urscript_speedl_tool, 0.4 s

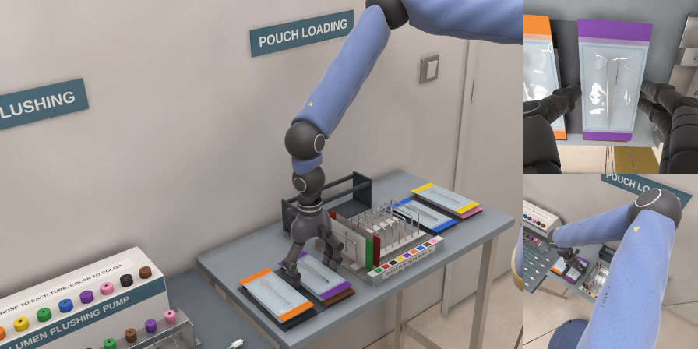R 77 826 1121, 2 100 1, 82 -2 57, 86, tips 0 -55 177, 15 53 178, -15 54 178. Base. Camera 859, -3 44 90, 100 6 0

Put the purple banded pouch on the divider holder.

speedl(in_tool([-0.001, -0.001, -0.032, 0.00, 0.00, 0.00]), a=5)
rq_move(139)
set_thumb([0.000, 0.000, 0.000])
set_index([0.000, 0.000, 0.000])
set_middle([0.000, 0.000, 0.000])
set_base([0.000, 0.000, 0.000])
